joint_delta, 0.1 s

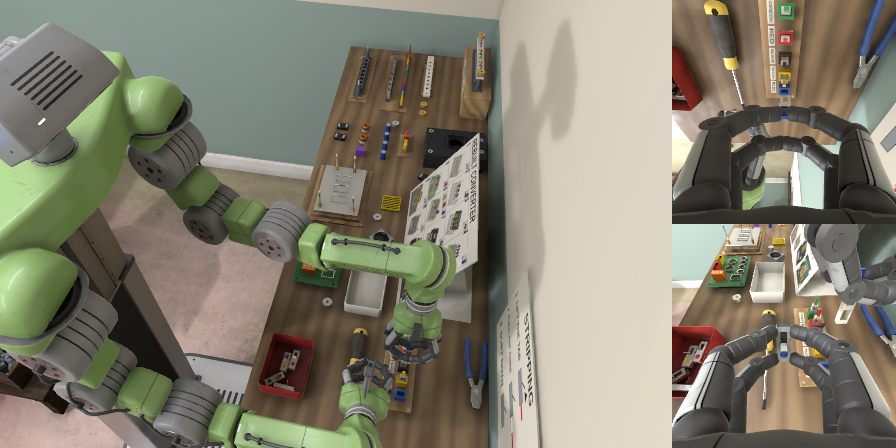R joints 5 -5 59 49 101 -125 51, 534 -30 962, 1 82 -57, 100 -1 2, 10, tips 19 -13 145, 18 13 146, -18 13 146, -18 -14 146. L joints -15 27 61 21 63 -134 -112, 610 4 1007, -1 -22 -98, 100 -1 -1, 1, tips 19 8 131, 18 -8 130, -18 -5 131, -18 4 130. Torso joints 722. Base. Camera 541 -468 1990, -11 62 -78, 98 18 0

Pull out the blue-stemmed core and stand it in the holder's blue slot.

R456322617632444436604490t500523488i500466480m499467480r499533481 L429566405493387532520499t500485489i500520485m500523482r500478483 T499 B500500500
